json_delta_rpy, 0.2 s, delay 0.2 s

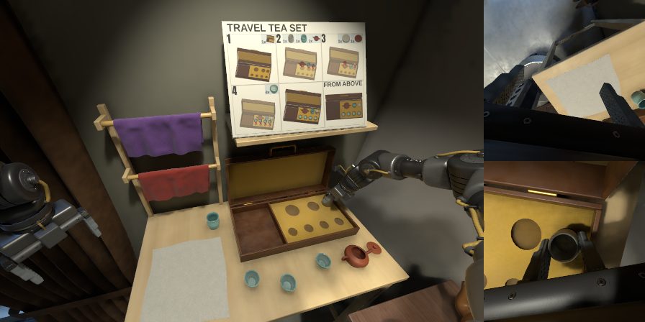R 591 -547 62, 35 13 -93, 36 -93 0, 39. L 447 317 261, 0 0 -100, 75 -66 0, 110. Base. Head -14 35. Camera 135 -22 680, 79 -20 -58, -25 -97 0

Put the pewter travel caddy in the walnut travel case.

{"right": {"position": {"x": 0.3, "y": 0.0, "z": -0.5}, "grip": 0.53}}
